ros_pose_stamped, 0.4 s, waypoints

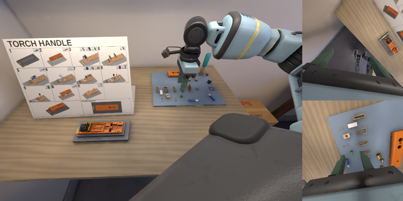R 465 -376 84, 0 1 -100, 84 -54 0, 44. L 469 288 265, 0 0 -100, 0 -100 0, 110. Base. Head -34 48. Camera 219 -45 409, 55 -38 -74, -56 -83 0
right_pose: {position: {x: 0.4646, y: -0.3758, z: 0.0841}, orientation: {x: -0.877, y: -0.481, z: -0.003, w: 0.002}}
right_gripper: {position: 0.0439}
left_pose: {position: {x: 0.4688, y: 0.2884, z: 0.2654}, orientation: {x: 1.000, y: 0.000, z: 0.000, w: 0.001}}
left_gripper: {position: 0.1100}
base: {forward: 0.0000, left: 0.0000, turn_left: 0.000}
head: {pan: -0.599, tilt: 0.840}

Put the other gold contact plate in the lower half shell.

right_pose: {position: {x: 0.4671, y: -0.4519, z: 0.0686}, orientation: {x: -0.877, y: -0.481, z: 0.000, w: 0.000}}
left_pose: {position: {x: 0.4689, y: 0.2885, z: 0.2650}, orientation: {x: 1.000, y: 0.000, z: 0.000, w: 0.000}}
base: {forward: -0.0003, left: 0.0000, turn_left: 0.000}
